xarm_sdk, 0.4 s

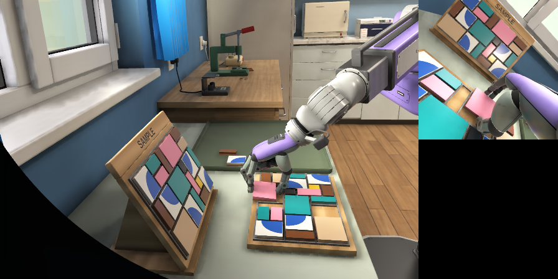R 545 405 812, 9 -2 -100, 99 -7 10, 47, tips 14 15 122, 23 77 123, 6 77 123, -8 28 64, -17 31 56. Base. Camera 591 1180 1205, 9 -94 -33, -100 -8 -4
arm.set_servo_cartesian([545.5, 404.9, 812.4, 174.5, 0.9, 85.6])
arm.set_gripper_position(433)
arm.move_thumb(14.2, 14.7, 122.0)
arm.move_index(23.3, 77.2, 123.1)
arm.move_middle(6.4, 77.1, 122.8)
arm.move_ring(-7.7, 28.4, 64.3)
arm.move_little(-16.6, 31.0, 56.3)
base.move(0.0, 0.0, 0.0)

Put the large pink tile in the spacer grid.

arm.set_servo_cartesian([545.5, 404.7, 812.8, 174.5, 1.0, 85.7])
arm.set_gripper_position(484)
arm.move_thumb(14.3, 11.6, 122.1)
arm.move_index(23.3, 80.4, 123.0)
arm.move_middle(6.4, 80.4, 122.8)
arm.move_ring(-7.6, 28.4, 63.5)
arm.move_little(-16.5, 31.0, 57.6)
base.move(0.2, -0.1, 0.0)
